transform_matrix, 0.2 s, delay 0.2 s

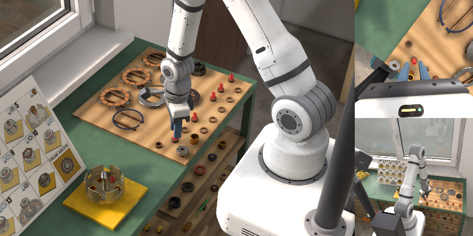R 423 -65 52, 0 1 -100, 71 -70 -1, 25. Base. Camera -191 1011 1192, 37 -65 -66, -86 -51 2
matrix: 0.700 0.714 -0.005 0.423 0.714 -0.700 0.008 -0.065 0.002 -0.009 -1.000 0.052; gripper: 0.025
base: 0.000 0.000 0.000

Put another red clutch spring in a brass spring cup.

matrix: 0.704 0.710 -0.002 0.422 0.710 -0.704 0.007 -0.065 0.004 -0.007 -1.000 0.039
